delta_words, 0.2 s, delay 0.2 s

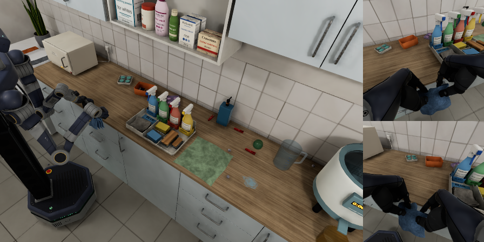R -484 1068 1099, -46 87 19, 58 13 81, 2, tips 19 32 125, 16 53 125, 6 45 63, -10 43 56, -22 42 51. L -525 1068 1129, 33 87 -37, -57 -13 -81, 0, tips 9 -34 124, 17 -52 126, 7 -45 62, -10 -43 56, -22 -42 51. Base. Camera 1197, 5 70 72, 100 -7 0

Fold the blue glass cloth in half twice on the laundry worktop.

R down 38 away 1 tipnear 5 tipleft 3 close 2t498515495i502489495m500500500r500500500l500500500 L right 1 down 37 away 1 tipnear 4 tipleft 3t507485496i503516494m500500500r499500501l500500500 B500500500
